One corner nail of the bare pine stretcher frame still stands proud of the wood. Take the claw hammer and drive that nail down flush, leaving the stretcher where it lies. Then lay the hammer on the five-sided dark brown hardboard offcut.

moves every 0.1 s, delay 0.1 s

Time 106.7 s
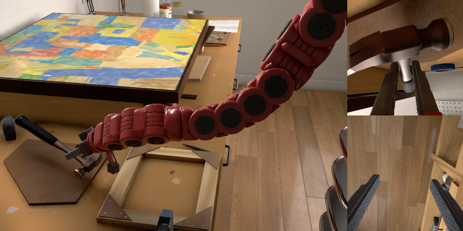C528 R624604577500600500402500518080e647531533 L426661488437561548440501420020e518609447

L484515492483503504500
L491511498489503503500
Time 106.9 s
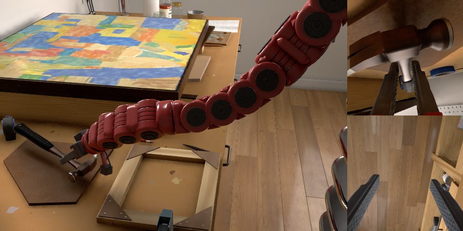C528 R624604577500600500402500518080e647531533 L422666486437566540438487423020e512606453

L495507497494501502500
L501508496
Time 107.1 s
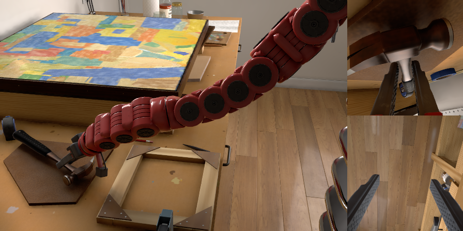C528 R624604577500600500402500518080e647531533 L420667487436567537437482425020e511605455

hold
hold
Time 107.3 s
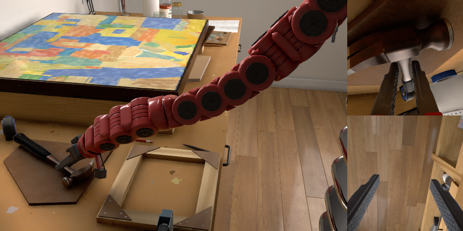C528 R624604577500600500402500518080e647531533 L420670486436568536437480425020e510605456

hold
L500496499
hold
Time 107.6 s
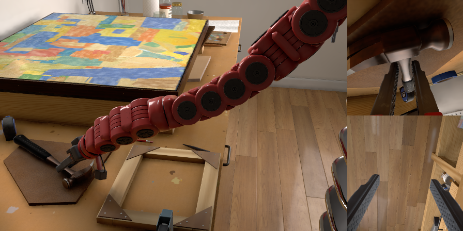C528 R624604577500600500402500518080e647531533 L420670486436568535437480425020e510605456

L501497500500500500514
hold
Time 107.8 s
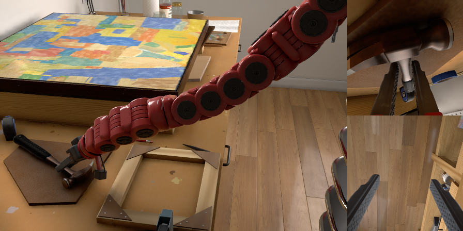C528 R624604577500600500402500518080e647531533 L420670486436568535437480425020e510605456

L502493499500500500524
L503485498
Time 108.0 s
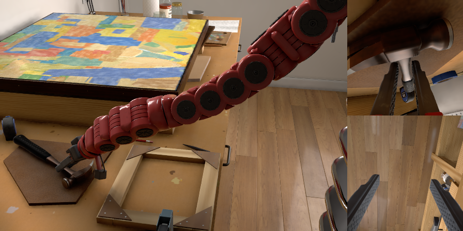C528 R624604577500600500402500518080e647531533 L420669486436568535437480425035e510605456

L503473498501500500518
L505458496
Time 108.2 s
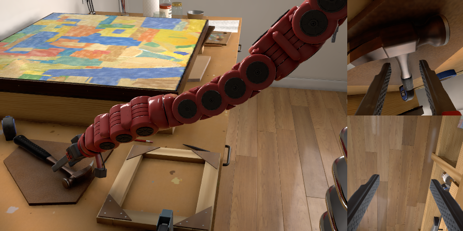C528 R624604577500600500402500518080e647531533 L420668486436569535437480425044e510605456

L510451493500500500515
L514447492500501500500
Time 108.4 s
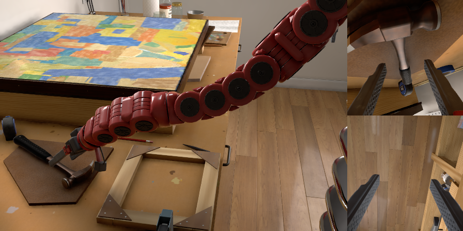C528 R624604577500600500402500518080e647531533 L420662486436568535437480425060e512603453

L516453492500501500507
L515463493
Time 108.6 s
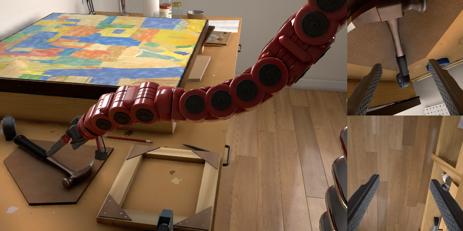C528 R624604577500600500402500518080e647531533 L422652484436568535437479425074e515601449

L512476494
hold
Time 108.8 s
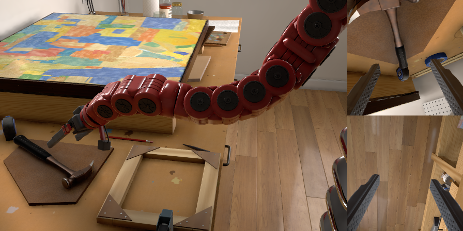C528 R624604577500600500402500518080e647531533 L426644483436569535437479426080e517598443

hold
hold
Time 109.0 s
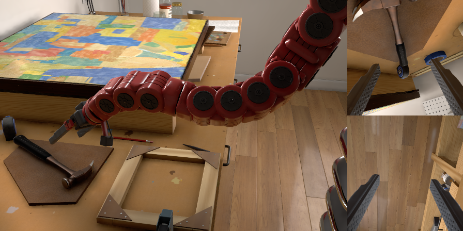C528 R624604577500600500402500518080e647531533 L427642483436568535436479426080e517598442

hold
hold
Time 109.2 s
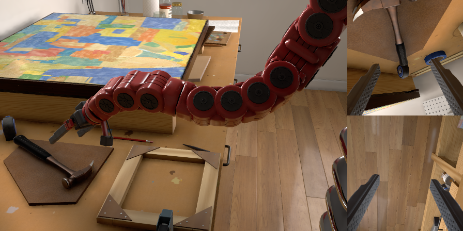C528 R624604577500600500402500518080e647531533 L427642483436568536436480426080e517598442

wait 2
L500498497
hold
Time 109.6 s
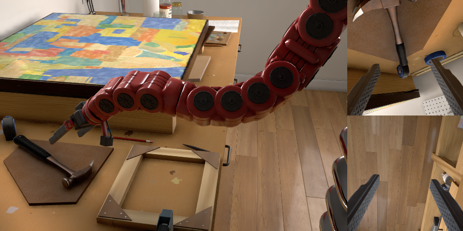C528 R624604577500600500402500518080e647531533 L427642483436568536436480426080e517598442

hold
hold
